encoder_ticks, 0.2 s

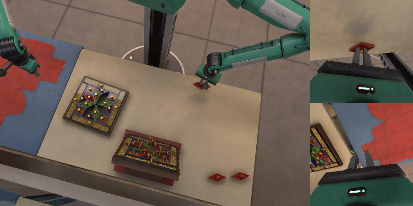R joints 83 65 -107 102 -98 68 -136, 531 -405 153, 0 0 -100, -8 -100 0, 24. L joints 65 83 -122 138 40 -59 60, 240 362 78, 0 1 -100, -20 -98 -1, 11. Torso joints 789. Base. Camera 806 247 1139, -33 -7 -94, -35 93 5
2997,2793,826,3214,931,2817,495,24,2791,2993,656,3614,2498,1380,2725,11,789,0,0,2048

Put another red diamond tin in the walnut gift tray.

2997,2791,826,3212,932,2818,494,24,2825,2951,698,3647,2561,1311,2722,0,788,0,0,2048
